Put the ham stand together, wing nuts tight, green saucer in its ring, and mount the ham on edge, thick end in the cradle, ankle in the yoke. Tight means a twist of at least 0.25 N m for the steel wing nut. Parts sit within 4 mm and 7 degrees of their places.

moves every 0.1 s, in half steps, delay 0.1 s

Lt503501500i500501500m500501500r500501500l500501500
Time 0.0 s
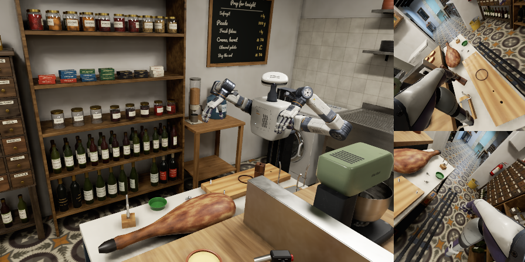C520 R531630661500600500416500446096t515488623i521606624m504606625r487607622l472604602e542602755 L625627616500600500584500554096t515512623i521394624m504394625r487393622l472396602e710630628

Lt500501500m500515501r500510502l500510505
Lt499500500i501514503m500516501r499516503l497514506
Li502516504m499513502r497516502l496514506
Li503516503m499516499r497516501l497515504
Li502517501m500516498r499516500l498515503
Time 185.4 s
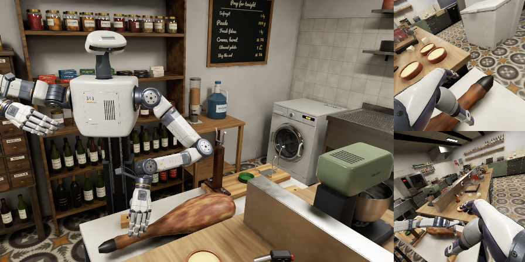C520 R376582486570556544561486422096t516488623i521606624m504606625r488607621l472604602e266552538 L444679473475596491472502596096t515512623i521395624m504394625r488393622l472395602e509639561

L497514499499486489500
hold
L500502500500500500500
hold
hold
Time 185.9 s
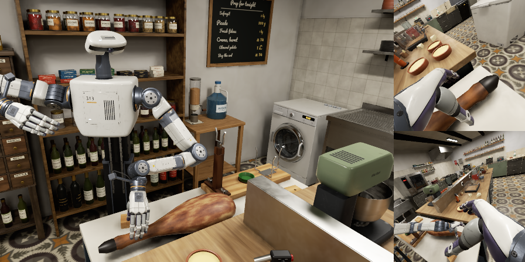C520 R376582486570556544561486422096t516488623i521606624m504606625r488607621l472604602e266552538 L444682473481598488463504593096t515512623i521395624m504394625r488393622l472395602e503644560

hold
hold
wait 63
L501526502
L503552501
L503562501e494508512
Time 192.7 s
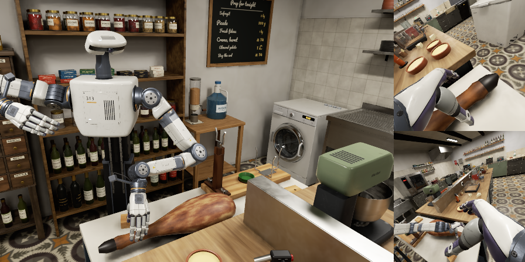C520 R376582486570556544561486422096t516488623i521606624m504606625r488607621l472604602e266552538 L444686473481598488464504593096t515512623i521395624m504394625r488393622l472395602e503645561

L503560501
L502552499
L500546500
L500540500
L501534502
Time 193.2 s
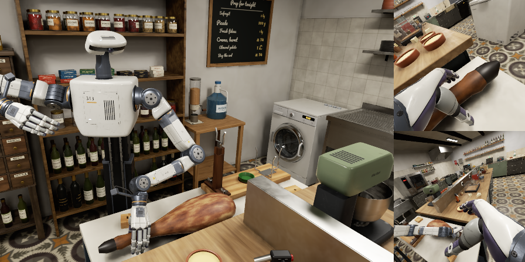C520 R376582486570556544561486422096t516488623i521606624m504606625r488607621l472604602e266552538 L444701473481598488464504593096t515512623i521395624m504394625r488393622l472395602e500648564

L500518500
L502506499
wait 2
L500500500
hold
Lt499491501i500505501m500510500r500506500l500508504
Lt498485502i500513503m500516501r499516503l498511506
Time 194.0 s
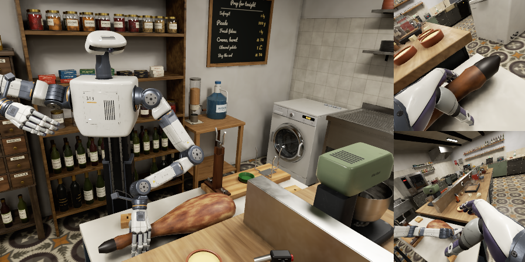C520 R376582486570556544561486422096t516488623i521606624m504606625r488607621l472604602e266552538 L444704473481598488464504593096t515512623i521395624m504394625r488393622l472395602e499648564

Lt498470502i501516503m499516500r498516503l496514506
Lt499465500i503516502m499515499r496516501l497514505
Lt502463496i503516501m500516498r498516500l498515504
Lt504470493i502516499m501515497r500516499l499515503
Lt500491499i500516498m501515496r502515498l500515502
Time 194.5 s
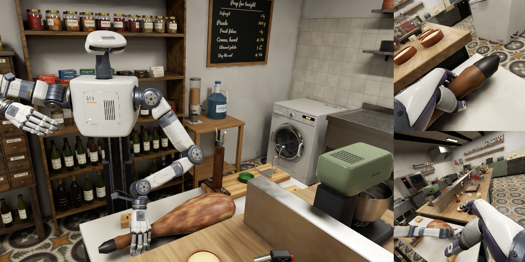C520 R376582486570556544561486422096t516488623i521606624m504606625r488607621l472604602e266552538 L444704473481598488464504593039t514472625i524417628m503418625r484417624l468416611e499648565

Lt503477492i499516498m501514495r502515497l502514500
Lt504471488i499515497m501514495r502515496l503514500
Lt503470488i499515497m501513494r502514495l504513499
Lt502471487i499515496m500512492r502514494l504513498
Lt501471487i499515496m500512492r502513493
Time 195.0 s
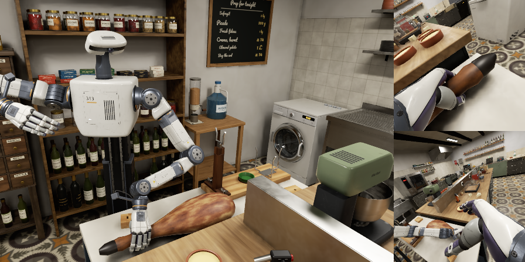C520 R376582486570556544561486422096t516488623i521606624m504606625r488607621l472604602e266552538 L444704473482598488464504593011t517461623i524429626m505442617r487442619l469432612e499648564

Lt500471487i499515496m500511491r502513492l503509499
Li499515496m500510491r501512492l502506500
Lt502472487i498515495m500510490r501511491
L498494501t501471487r500510491
L498492501t500470487i498514495r501507494
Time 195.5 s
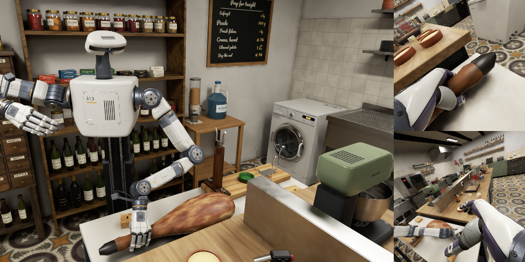C520 R376582486570556544561486422096t516488623i521606624m504606625r488607621l472604602e266552538 L444704473482598489465504594003t517462623i524434623m505454608r490459609l470436612e499648564

L498492501t499470487i498514495m500507493l503507499
Lt498469487i498514495
Lt498469486i499514494l504506499
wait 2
L497474499496496506500
L494456496494496510500
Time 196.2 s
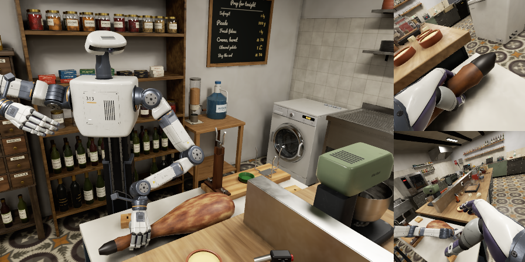C520 R376582486570556544561486422096t516488623i521606624m504606625r488607621l472604602e266552538 L444704473482598489465504594001t515463623i523439619m505455608r490460607l470438612e499648564

L490448494493498512500
L485446492493498514500e514490496
L479440488492498515500
L474434483491500513500
L470426479492500515500
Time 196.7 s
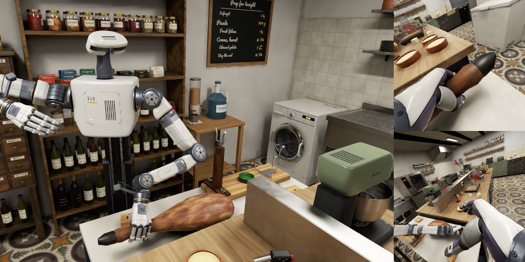C520 R376582486570556544561486422096t516488623i521606624m504606625r488607621l472604602e266553538 L443694471473595483463506593001t514463623i523439619m505455608r490461607l469438612e503646565

L467420476490500516500
L466418474490500516500
L465418472492500515500e493496470
L464418471492500515500e493494466
L462416471490502516500e490496465
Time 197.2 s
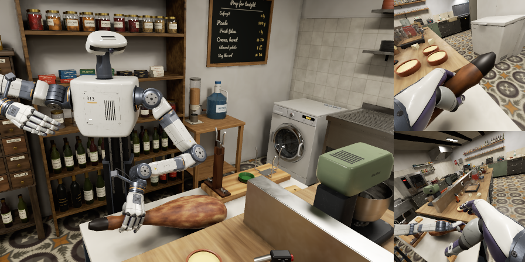C520 R376582486570556544561486422096t516488623i521606624m504606625r488607621l472604602e266552538 L436677465462589475462509592001t514463623i523439619m505455608r490461607l469439611e502646561

L462414471492502515500
L465414472492502515500
L467414472491502513500
L468408475491502513500
L467404473491502513500
